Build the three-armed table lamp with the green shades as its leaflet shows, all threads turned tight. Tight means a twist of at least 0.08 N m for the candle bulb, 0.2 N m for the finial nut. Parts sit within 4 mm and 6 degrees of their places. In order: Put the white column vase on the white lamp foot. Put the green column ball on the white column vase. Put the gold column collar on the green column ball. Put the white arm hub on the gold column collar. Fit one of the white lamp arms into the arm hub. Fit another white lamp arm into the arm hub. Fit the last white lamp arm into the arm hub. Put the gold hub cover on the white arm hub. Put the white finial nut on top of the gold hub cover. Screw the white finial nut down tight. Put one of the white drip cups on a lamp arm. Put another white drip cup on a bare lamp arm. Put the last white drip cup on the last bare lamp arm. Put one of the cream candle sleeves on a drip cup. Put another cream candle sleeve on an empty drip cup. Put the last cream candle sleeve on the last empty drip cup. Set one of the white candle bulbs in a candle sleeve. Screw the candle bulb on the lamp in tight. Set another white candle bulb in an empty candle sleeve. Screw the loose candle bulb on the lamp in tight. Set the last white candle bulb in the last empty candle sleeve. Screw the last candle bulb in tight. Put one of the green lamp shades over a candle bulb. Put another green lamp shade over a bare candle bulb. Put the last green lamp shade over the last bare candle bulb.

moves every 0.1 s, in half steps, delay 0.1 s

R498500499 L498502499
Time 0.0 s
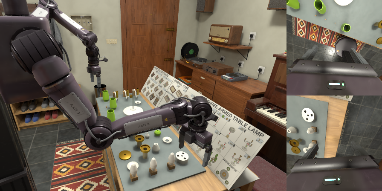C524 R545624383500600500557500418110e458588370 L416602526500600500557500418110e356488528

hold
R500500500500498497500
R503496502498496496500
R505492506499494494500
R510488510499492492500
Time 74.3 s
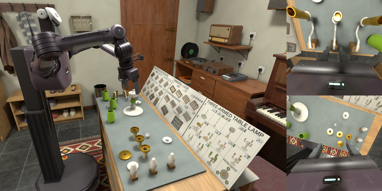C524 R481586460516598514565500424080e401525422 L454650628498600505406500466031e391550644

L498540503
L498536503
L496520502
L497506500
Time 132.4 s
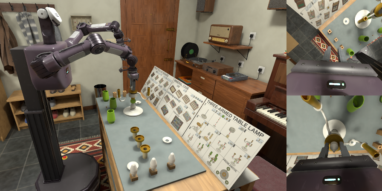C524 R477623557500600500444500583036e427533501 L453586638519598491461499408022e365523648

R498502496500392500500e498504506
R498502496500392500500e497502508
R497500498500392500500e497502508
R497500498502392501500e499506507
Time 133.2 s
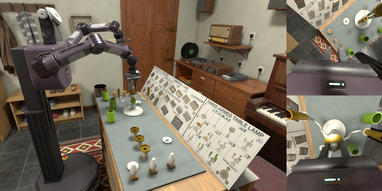C524 R477623557499600500421499438036e427533501 L453586638519598491461499408022e366523648

R497500498500478500500
hold
R498502496500500500464
hold
hold
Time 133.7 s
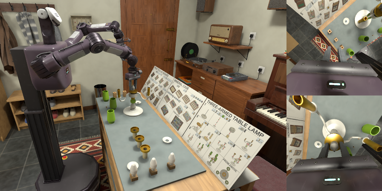C524 R477623557500600499428499431036e426532502 L453586638519598491461499408022e366523648

hold
hold
hold
hold
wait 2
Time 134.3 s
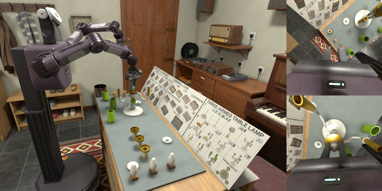C524 R477623557500600499428499431026e427532502 L453586638519598491461499408022e366523648

R497502498501508498500
R497502498501546498500
R497502498500584500500
R497502498500602500500
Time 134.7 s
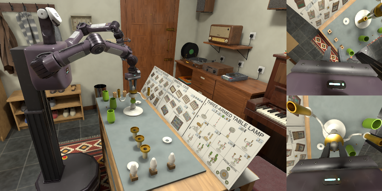C524 R477623557500600499409499458026e428534501 L453586638519598491461499408022e366523648

R497502498501606498500
R497502498500604500500
R497502498500604500500e502516507
R497502498501606498500e501506506
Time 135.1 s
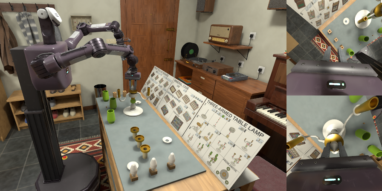C524 R477623557499600500407500537026e430539500 L453586638519598491461499408022e365523648

R497502498500606500500e498502506
R497502498500604500500e497498508
R497502498498604499500e495500509
R497502498498604499500e497506510
